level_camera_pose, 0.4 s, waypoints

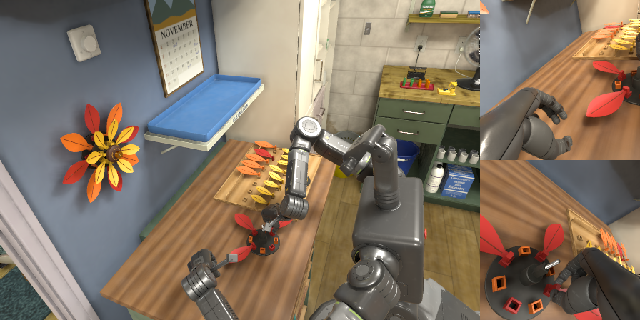R 65 880 800, 7 99 9, -63 -3 78, 0, tips 15 37 124, 16 58 125, 7 45 62, -10 43 56, -22 42 51. L -138 857 620, 23 93 30, 45 17 -88, 26, tips 15 -26 124, 24 -68 126, 6 -67 125, -10 -40 66, -21 -39 60. Base. Camera 920, -4 57 82, 100 6 0
R516720450507599509437497578000t500500500i500500500m500500500r500500500l500500500 L465714405523593530545517412026t500500500i500500500m500500500r500500500l500500500 B500500500

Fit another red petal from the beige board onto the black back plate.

R516722450t502514495i502487495
